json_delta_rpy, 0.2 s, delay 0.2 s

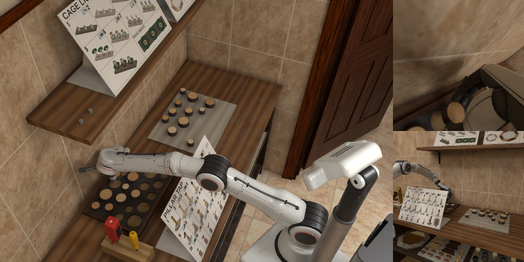R 834 275 85, 2 -3 -100, 81 -58 3, 45, tips 21 31 177, 34 97 178, 9 98 178, -14 60 80, -31 59 72. Base. Camera -177 746 1523, 49 -46 -74, -68 -73 1

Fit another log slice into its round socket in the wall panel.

{"arm": {"position": {"x": -0.6, "y": 0.8, "z": -2.0}, "rotation": {"roll": -0.1, "pitch": 0.0, "yaw": -0.3}, "grip": 0.22}}
